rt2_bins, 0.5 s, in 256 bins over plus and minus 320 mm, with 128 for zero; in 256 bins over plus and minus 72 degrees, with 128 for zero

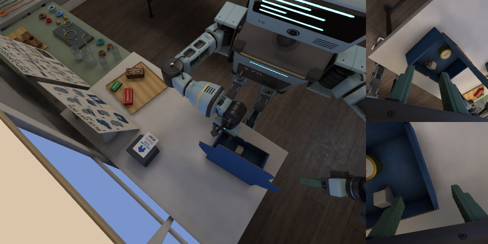R 457 -46 122, 5 -2 -100, -15 -99 1, 76. L 525 295 262, -1 -44 -90, 52 -77 37, 40. Base. Camera 789 -59 915, -34 -21 -92, -50 87 -1

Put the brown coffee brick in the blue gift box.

0 124 82 129 128 123 117 80 128 128 128 128 128 128 162 128 128 128
